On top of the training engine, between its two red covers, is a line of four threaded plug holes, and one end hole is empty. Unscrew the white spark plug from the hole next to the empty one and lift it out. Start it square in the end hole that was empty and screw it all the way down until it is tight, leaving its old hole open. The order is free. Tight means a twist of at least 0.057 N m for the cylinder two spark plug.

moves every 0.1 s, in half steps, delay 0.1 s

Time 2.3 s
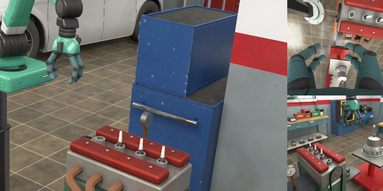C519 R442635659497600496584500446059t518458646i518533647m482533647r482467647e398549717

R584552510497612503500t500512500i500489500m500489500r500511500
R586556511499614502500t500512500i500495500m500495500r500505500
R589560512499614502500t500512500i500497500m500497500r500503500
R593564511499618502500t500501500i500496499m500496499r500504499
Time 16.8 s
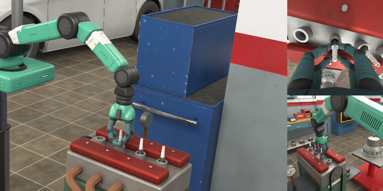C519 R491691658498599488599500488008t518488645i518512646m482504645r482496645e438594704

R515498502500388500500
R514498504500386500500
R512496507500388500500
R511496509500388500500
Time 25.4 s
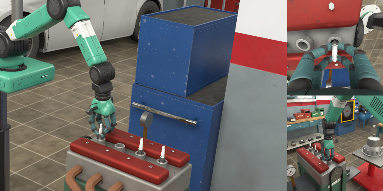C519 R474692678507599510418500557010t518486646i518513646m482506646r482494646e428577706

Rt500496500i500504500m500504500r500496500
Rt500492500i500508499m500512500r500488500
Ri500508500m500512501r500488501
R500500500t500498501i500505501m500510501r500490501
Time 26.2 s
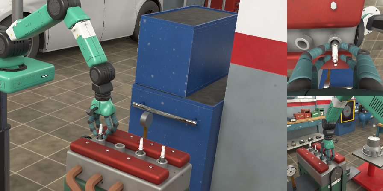C519 R474692678506599511411500546025t518480647i518521647m482520646r482480646e428578706

R487500504500396500500
R484500500500380500500
R483502499500376500500
R484502496500374500500
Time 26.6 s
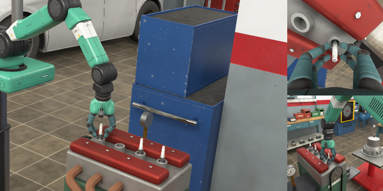C519 R471692678497599512403500475025t518480647i518521647m482521647r482479646e429579706

R485500492500374500500
R489500489500374500500
R490500486500374500500
R494500485500372500500
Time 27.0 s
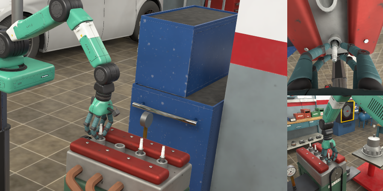C519 R468692676489599506454500411025t518480647i518521647m482521647r482479646e430580707

R498500484500374500500
R501500483500374500500
R504500484500374500500
R506498486500372500500
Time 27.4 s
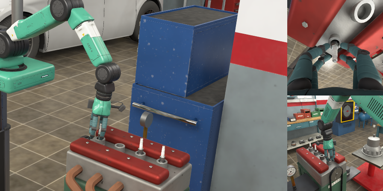C519 R468692673489599496535500406025t518480647i518521647m482520646r482479646e431579708

R509498487500372500500
R511498489500372500500
R514498492500372500500
R515496496500376500500
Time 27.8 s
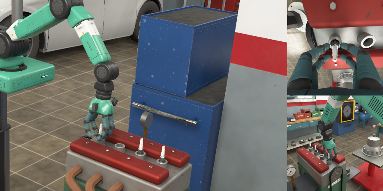C519 R471692670496599489593500464025t518480647i518521647m482521646r482479646e430577709

R516496498500380500500
R515496500500394500500
R511498501500416500500
R507498502500448500500
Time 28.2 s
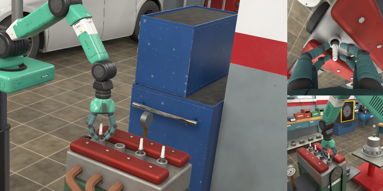C519 R474691670504599489594500533025t518480647i518521647m482521646r482479646e428575709

R502500501500476500500
hold
hold
Rt500503500i500497500m500498500r500502500
R499502498t500506500i500494500m500496500r500505500
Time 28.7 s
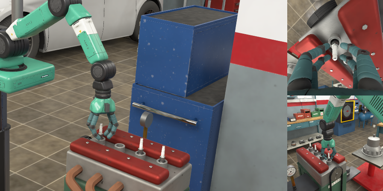C519 R474691670505599489590500543024t518480647i518520647m482520646r482479646e428575709

Rm500496500
R499502498500502500500t500506500i500494500m500496500r500505500
Rt500506500i500494500m500496500r500505500
Rt500501499i500499499m500496500r500505500
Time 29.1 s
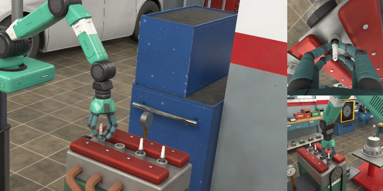C519 R474691670505599489591500542012t518487647i518515648m482515646r482485647e428575709

Rt500500499i500499499m500495500r500505500
Rm500495500r500505500
Rm500495500r500505500
R500500500500502500500m500495500r500505500
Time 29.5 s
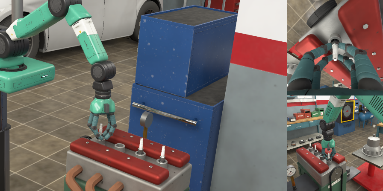C519 R474692670505599489591500542013t518486647i518515647m482510647r482491647e428575709

R498500501500516500500m500495500r500505500
R496500499500532500500m500499500r500501500
R493500498500554500500t500514494i500479491m500482490r500519490
R491500498500572500500t500527485i500462477m500465475r500535474
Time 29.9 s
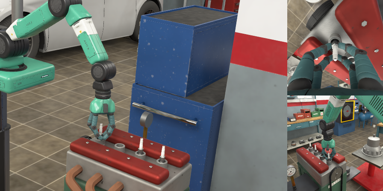C519 R473692670503599488597500524011t518487646i518514647m482507646r482495646e429576709

R487500499500594500500t501534478i500453465m500457463r500543462
R486500502500608500500i500455465r500542463
R485500506500616500500m500458465r500542464
R488500508500618500500t500533479i500455466
